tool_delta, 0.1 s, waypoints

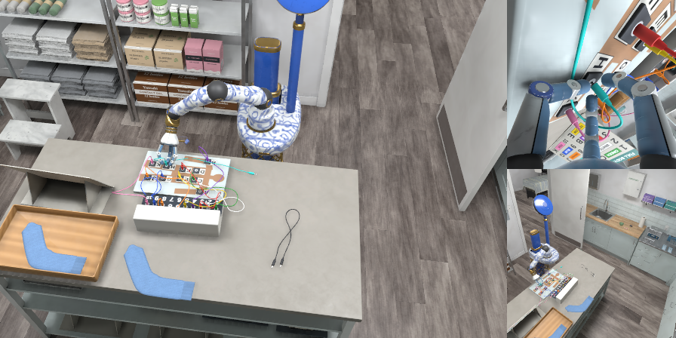R -413 1757 1526, -14 72 -68, -6 -69 -72, 22, tips 0 -11 140, 20 12 147, -20 12 148. Base. Camera 1796, 1 76 65, 100 -1 0

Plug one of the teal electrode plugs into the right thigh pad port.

R500499502500501501513t500479510i500500500m500500500 B500500500
